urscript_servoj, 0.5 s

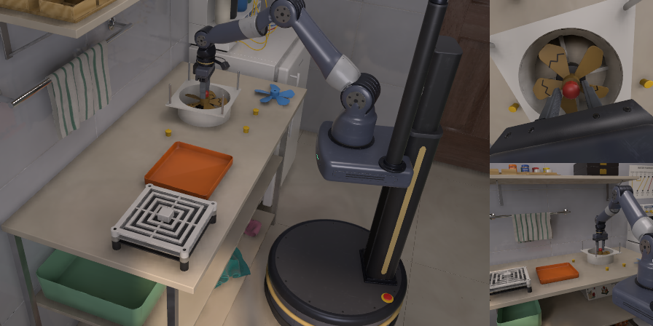R joints 21 57 57 1 66 167, 605 -209 91, 0 1 -100, 15 99 1, 42. Torso joints 501. Base. Camera 402 1614 1087, 1 -81 -58, -100 -6 7
servoj([0.3714, 0.9951, 0.9972, 0.0125, 1.1523, 2.9116])
rq_move(158)
set_torso([0.501])
set_base([0.000, 0.000, 0.0000])

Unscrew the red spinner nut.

servoj([0.3716, 0.9951, 0.9955, 0.0120, 1.1549, 2.9134])
rq_move(247)
set_base([0.000, 0.000, 0.0003])
